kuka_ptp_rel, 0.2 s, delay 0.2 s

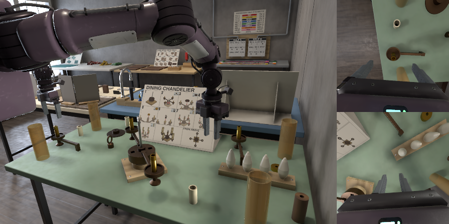R joints 102 56 -125 71 -67 14 -55, 526 -448 953, 1 0 -100, -31 -95 0, 34. L joints 110 67 -128 107 -69 1 -55, 426 354 952, 0 0 -100, -6 -100 0, 110. Torso joints 806. Base. Camera -190 -710 1308, 80 49 -33, 51 -86 -5

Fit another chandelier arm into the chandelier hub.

R: PTP_REL {A1 0.18, A2 0.18, A3 0.05, A4 0.45, A5 -0.10, A6 -0.24, A7 0.20}
L: PTP_REL {A1 0.08, A2 0.29, A3 -0.06, A4 0.10, A5 0.01, A6 -0.06, A7 -0.19}
SET_base({forward 23.9, left -49.0, turn_left 2.66})
